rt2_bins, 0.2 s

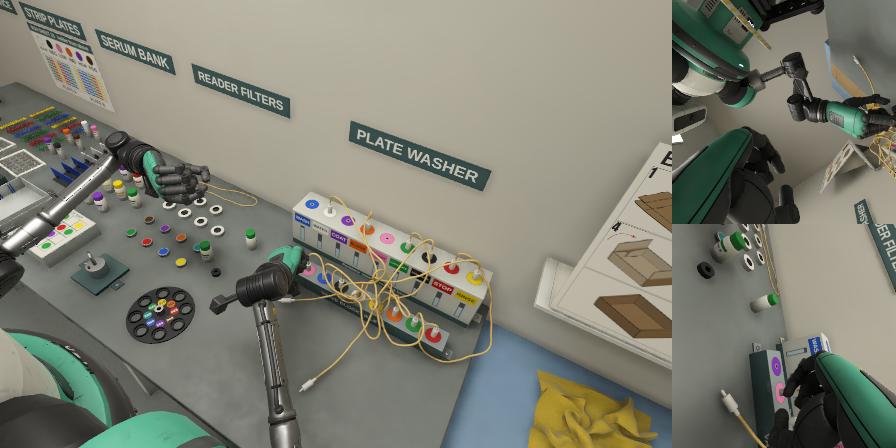R 488 -14 72, 40 -26 -88, 71 70 12, 6, tips 18 32 107, 18 63 108, 6 43 74, -10 40 66, -21 39 60. L 465 171 278, 54 -84 10, 84 54 0, 6, tips 17 -32 106, 18 -62 108, 6 -44 74, -10 -40 66, -21 -39 59. Base. Camera 77 -306 754, 63 32 -70, 51 -86 7

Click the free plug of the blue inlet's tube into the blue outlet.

0 125 126 103 158 150 115 239 128 128 128 128 128 128 128 128 128 128 128 128 128 128 128 128 128 128 128 128 128 239 128 128 128 128 128 128 128 128 128 128 128 128 128 128 128 128 128 128
